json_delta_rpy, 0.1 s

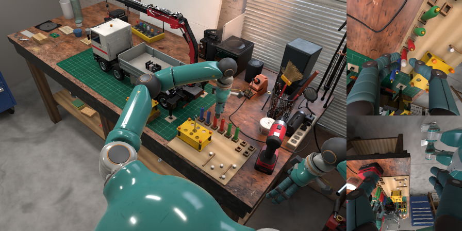R 360 -191 989, 4 33 -94, -99 12 0, 110, tips 0 -64 146, 12 63 147, -12 63 147. L 601 152 927, 2 4 -100, -95 -32 -3, 19, tips 0 19 145, 12 -17 146, -12 -19 147. Base. Camera -227 -184 1735, 60 41 -69, 57 -82 0

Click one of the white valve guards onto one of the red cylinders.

{"left": {"position": {"x": 0.0, "y": 0.0, "z": 4.0}, "rotation": {"roll": -0.1, "pitch": 0.2, "yaw": 0.0}, "grip": 0.16}}
